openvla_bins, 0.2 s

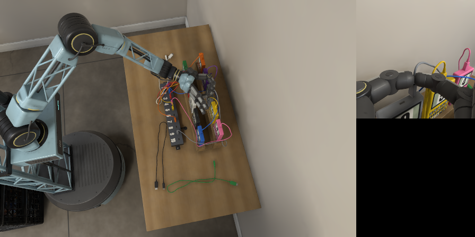R 172 -135 1279, 91 42 -7, -41 85 -33, 0, tips 0 -14 158, 30 107 171, 0 7 160, -30 110 169. Base. Camera 1420, 0 -35 -94

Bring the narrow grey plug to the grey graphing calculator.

128 128 128 127 132 140 0 128 128 128 128 128 128 128 128 128 128 127 129 128 128 128
